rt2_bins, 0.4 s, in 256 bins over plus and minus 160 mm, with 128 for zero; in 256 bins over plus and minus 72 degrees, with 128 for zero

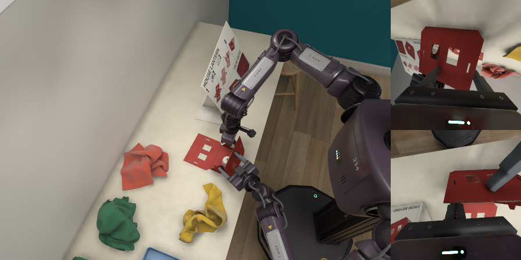R 473 -204 67, 0 -1 -100, 32 95 -1, 2. L 475 -94 91, 58 -71 -38, 69 69 -22, 81. Base. Camera 505 362 1130, 10 -50 -86, -99 -9 -7

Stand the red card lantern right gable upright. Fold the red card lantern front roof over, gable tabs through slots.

0 128 128 128 128 128 128 255 131 128 127 128 128 128 69 128 128 128
